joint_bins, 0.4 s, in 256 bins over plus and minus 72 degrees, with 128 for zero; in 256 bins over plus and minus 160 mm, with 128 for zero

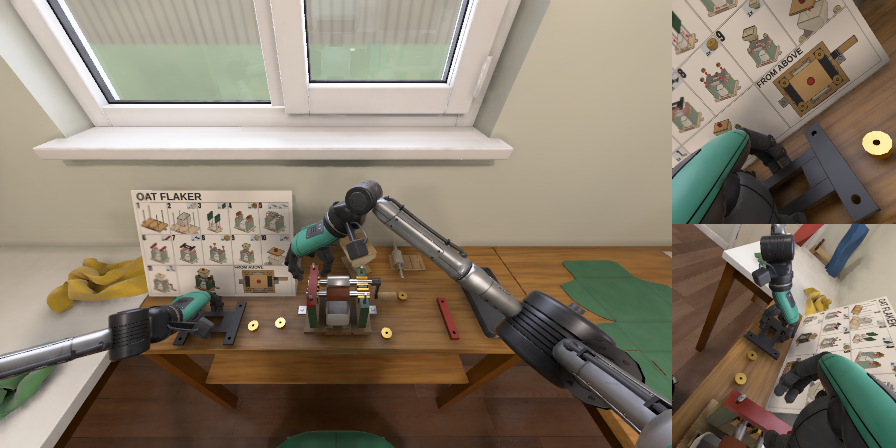R joints 49 19 -51 98 70 -80 -32, 419 55 169, -1 0 -100, 0 100 0, 37, tips 15 21 124, 24 72 125, 7 73 126, -10 41 66, -21 39 60. L joints 43 85 -83 122 13 -38 79, 378 319 21, 3 -1 -100, -100 0 -3, 48, tips 15 -15 124, 24 -78 125, 6 -79 125, -10 -43 56, -22 -42 51. Torso joints 320. Head 0 38. Camera 110 0 585, 75 0 -66, 0 -100 0

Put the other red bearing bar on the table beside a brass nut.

124 128 126 125 126 133 123 98 128 128 128 128 128 128 128 128 128 128 128 128 128 128 128 128 128 128 128 128 128 128 90 128 128 128 128 128 128 128 128 128 128 128 128 128 128 128 128 128 128
